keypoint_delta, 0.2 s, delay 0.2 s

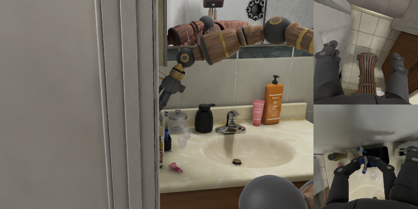R 3 371 1154, -47 88 -1, -7 -2 100, 3, tips 0 -11 144, 23 96 135, 0 9 146, -23 96 135. L 135 454 296, 0 100 0, -30 0 95, 126, tips 0 76 145, 23 -74 147, 0 -74 147, -23 -74 147. Camera 568, 0 29 96, 100 1 0

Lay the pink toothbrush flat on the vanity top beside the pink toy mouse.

R500480500499500504500500495t500514494i500493505m500478488r500493505 L500500500
